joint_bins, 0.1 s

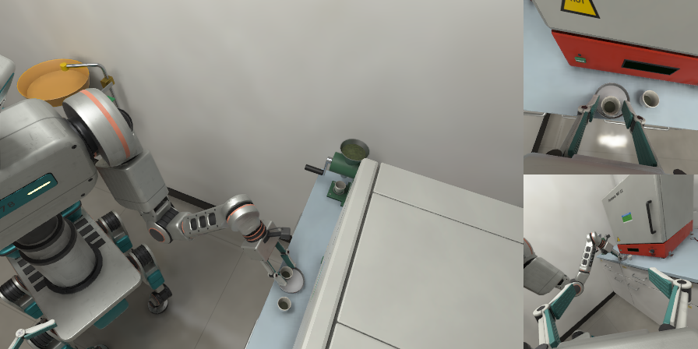R joints 20 31 -7 132 -109 76 -49, 466 -87 204, 21 96 -17, 96 -24 -15, 144. L joints 33 -2 19 116 128 126 -51, 632 435 32, 55 17 -82, 29 -96 0, 51. Torso joints 197. Camera 839 61 1024, -40 47 -79, 72 69 4

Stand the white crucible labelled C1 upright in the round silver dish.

128 128 128 128 128 128 128 255 128 128 128 128 128 128 128 91 128
